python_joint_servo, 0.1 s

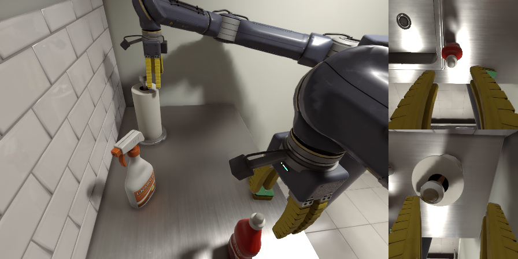R joints 95 28 -79 65 136 -131 85, 730 -238 1162, 0 0 -100, 0 -100 0, 110. L joints 102 55 -85 122 -118 122 -142, 466 276 1158, 0 0 -100, 19 -98 0, 65. Camera 641 435 1486, -8 -76 -65, -100 6 5
right.servo_j([1.663, 0.482, -1.381, 1.129, 2.377, -2.286, 1.484])
right.gripper.move(0.110)
left.servo_j([1.780, 0.956, -1.482, 2.136, -2.060, 2.132, -2.478])
left.gripper.move(0.065)

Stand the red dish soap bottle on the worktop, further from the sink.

right.servo_j([1.663, 0.482, -1.381, 1.128, 2.377, -2.287, 1.484])
left.servo_j([1.784, 0.960, -1.492, 2.130, -2.072, 2.132, -2.487])
left.gripper.move(0.064)
